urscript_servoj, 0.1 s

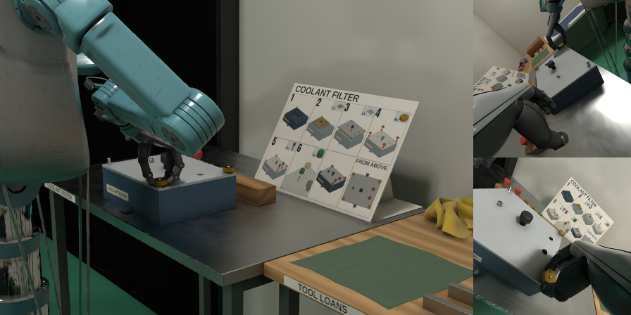R joints 40 37 -88 134 1 -101 95, 302 -116 106, 0 1 -100, 99 -12 0, 22, tips 15 29 124, 24 66 125, 6 67 125. L joints 42 50 -50 92 90 -65 -57, 439 228 123, 0 0 -100, -16 99 0, 50, tips 15 -14 124, 22 -79 125, 4 -79 125. Torso joints 418. Base. Camera -445 -1349 511, 60 76 -24, 79 -62 0
servoj([0.6961, 0.6462, -1.5400, 2.3445, 0.0147, -1.7658, 1.6503]) # right
rq_move(196) # right
set_thumb([0.015, 0.029, 0.124]) # right
set_index([0.024, 0.066, 0.125]) # right
set_middle([0.006, 0.067, 0.125]) # right
servoj([0.7339, 0.8696, -0.8799, 1.5996, 1.5721, -1.1306, -0.9930]) # left
rq_move(123) # left
set_thumb([0.015, -0.014, 0.124]) # left
set_index([0.022, -0.079, 0.125]) # left
set_middle([0.004, -0.079, 0.125]) # left
set_torso([0.418])
set_base([0.000, 0.000, 0.0000])

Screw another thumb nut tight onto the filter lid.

servoj([0.6699, 0.5802, -1.5098, 2.3159, 0.0111, -1.8964, 1.7503]) # right
rq_move(236) # right
set_thumb([0.016, 0.044, 0.119]) # right
set_index([0.023, 0.060, 0.124]) # right
set_middle([0.005, 0.058, 0.122]) # right
servoj([0.7350, 0.8709, -0.8794, 1.6028, 1.5723, -1.1315, -0.9903]) # left
rq_move(122) # left
set_thumb([0.015, -0.015, 0.124]) # left
set_middle([0.004, -0.079, 0.126]) # left
set_torso([0.417])
set_base([0.000, 0.000, -0.0001])
